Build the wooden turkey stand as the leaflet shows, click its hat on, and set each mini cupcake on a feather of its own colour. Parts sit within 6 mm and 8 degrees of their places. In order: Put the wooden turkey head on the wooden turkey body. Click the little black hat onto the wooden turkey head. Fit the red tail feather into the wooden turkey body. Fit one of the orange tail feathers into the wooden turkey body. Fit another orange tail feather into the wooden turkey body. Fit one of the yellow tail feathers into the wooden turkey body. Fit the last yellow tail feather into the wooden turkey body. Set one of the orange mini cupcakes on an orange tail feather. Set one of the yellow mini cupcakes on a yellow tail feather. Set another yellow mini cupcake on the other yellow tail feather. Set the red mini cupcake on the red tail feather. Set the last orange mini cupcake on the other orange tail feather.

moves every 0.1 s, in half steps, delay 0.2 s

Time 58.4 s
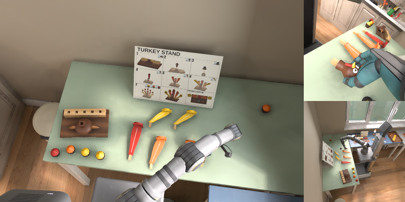C564 R549856353502597477400504509034t513515604i517562606m503562605e524766325

R389440531509490462500t501516497i500490498m500494499
R374452537513490458500t501517496m501494498
R366458538518490457500
R362466541525490458500
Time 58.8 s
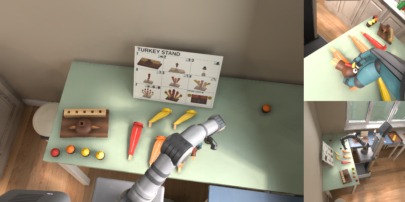C564 R533845358522596483403523505033t513516604i518562605m503562605e508744325

R362470543531490462500
R365474544536490467500
R365478544538492471500
R365480544541490476500
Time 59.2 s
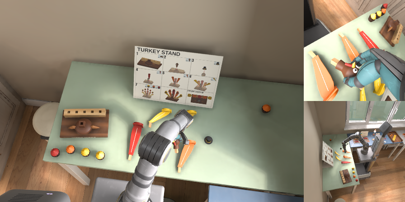C564 R512840366544590499410544505033t513516604i518562605m504562605e492730319

R363484545544490480500
R365484544548490483500
R365486544549490487500
R364486542550488493500
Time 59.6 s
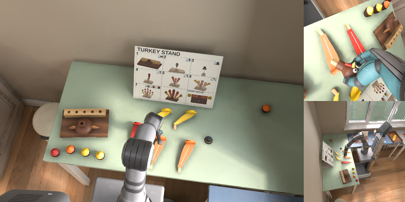C564 R490837374555581522416553512033t513516604i518562605m504562605e480724314

R362486539548484498500
R361484535549482502500
R363484531547480506500e460502503
R366484526546478510500e473506512
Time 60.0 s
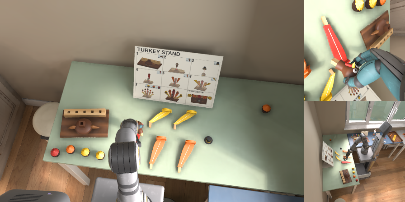C564 R465834382554568550416551521033t513516604i518562605m504562605e470723312

R370482522542476514500e482510519
R371482515539472519500
R374482509537470521500
R379482502532466526500
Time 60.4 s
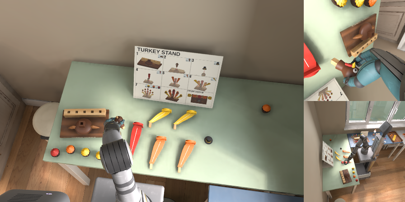C564 R443831386541557571410539520033t513516604i518562605m504562605e466724314

R385482497528464529500
R390482493522462529500
R396484490520462532500
R400490491516462532500
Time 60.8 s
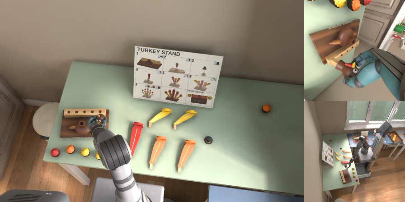C564 R423828386518549585403523507033t513516604i518562605m504562605e465727318

R405502497514462530500
R420522507511468525500
R440538518509476519500
R464534519
